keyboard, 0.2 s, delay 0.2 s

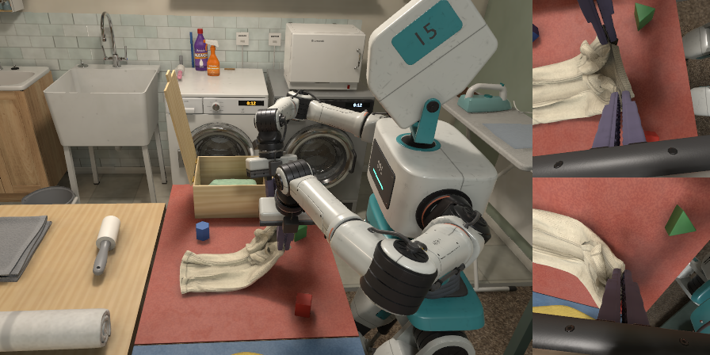R 45 645 903, 10 93 -35, 96 0 28, 3. L 63 645 796, -2 93 36, 100 -1 8, 5. Base. Camera 773, 2 50 87, 100 -3 0

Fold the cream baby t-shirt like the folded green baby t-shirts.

R> a15 r8 s2 e1 x3 L> a15 r7 s3 x5
